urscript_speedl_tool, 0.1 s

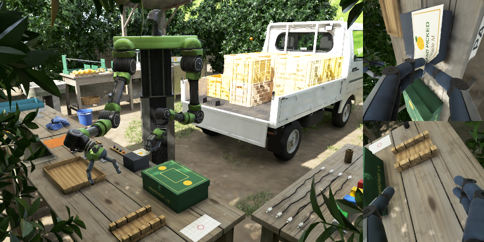R -354 619 1124, 43 73 -53, -87 19 -46, 109, tips 0 -63 146, 12 62 147, -12 62 147. L -201 670 1546, -52 62 -59, 54 77 34, 0, tips 0 11 146, 12 -5 146, -12 -5 146. Base. Camera 1590, 0 30 95, 100 1 0

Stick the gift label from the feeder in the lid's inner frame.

speedl(in_tool([0.001, -0.004, 0.000, 0.00, 0.00, 0.00]), a=5) # right
rq_move(34) # right
set_thumb([0.000, 0.000, 0.000]) # right
set_index([0.000, 0.000, 0.000]) # right
set_middle([0.000, 0.000, 0.000]) # right
speedl(in_tool([-0.004, 0.014, 0.002, 0.00, 0.00, 0.00]), a=5) # left
rq_move(255) # left
set_thumb([0.000, 0.000, 0.000]) # left
set_index([0.000, 0.000, 0.000]) # left
set_middle([0.000, 0.000, 0.000]) # left
set_base([0.000, 0.000, 0.00])
